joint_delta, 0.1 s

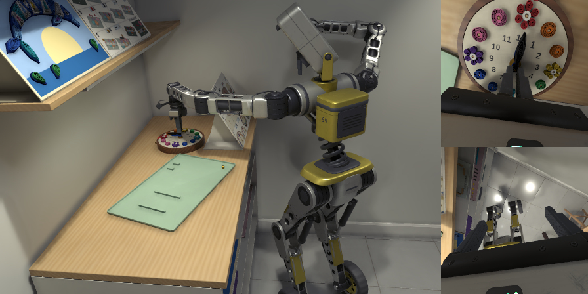R joints 139 46 -108 108 -53 97 -120, 359 -185 302, 0 0 -100, 0 -100 0, 110. L joints 88 45 -89 43 -91 89 51, 561 446 75, 0 0 -100, 79 -61 0, 8. Torso joints 388. Base. Camera -1124 1004 823, 82 -37 -44, -45 -89 -7

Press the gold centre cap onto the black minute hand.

L517552503595499520543512 B500500500
